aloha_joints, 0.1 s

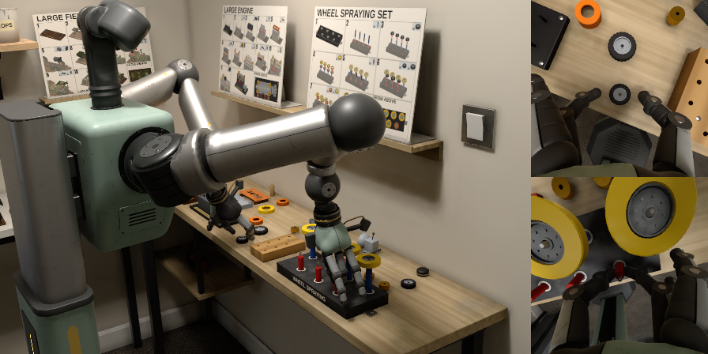R joints 115 49 -128 127 -66 -5 -92, 445 -263 59, 12 -5 -99, -26 -96 2, 9, tips 0 -14 144, 23 78 145, 0 12 146, -23 78 145. L joints 106 22 -130 133 -72 -35 -56, 458 177 30, 48 14 -86, 26 -96 -1, 54, tips 0 37 145, 23 -102 130, 0 -35 147, -23 -102 129. Torso joints 681. Base. Camera -371 -1229 718, 52 80 -31, 83 -56 -5
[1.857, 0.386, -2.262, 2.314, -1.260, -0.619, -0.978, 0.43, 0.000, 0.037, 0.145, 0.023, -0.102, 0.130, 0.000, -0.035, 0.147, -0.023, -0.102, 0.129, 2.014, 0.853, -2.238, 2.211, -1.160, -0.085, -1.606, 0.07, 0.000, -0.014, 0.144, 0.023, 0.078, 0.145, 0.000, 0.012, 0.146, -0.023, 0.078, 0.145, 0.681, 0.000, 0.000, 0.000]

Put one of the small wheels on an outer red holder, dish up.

[1.830, 0.379, -2.274, 2.296, -1.250, -0.647, -0.983, 0.27, 0.000, 0.025, 0.145, 0.023, -0.103, 0.129, 0.000, -0.024, 0.147, -0.023, -0.103, 0.129, 2.014, 0.853, -2.237, 2.212, -1.160, -0.085, -1.606, 0.00, 0.000, -0.006, 0.141, 0.023, 0.077, 0.145, 0.000, -0.001, 0.140, -0.023, 0.077, 0.145, 0.681, 0.000, 0.000, 0.000]
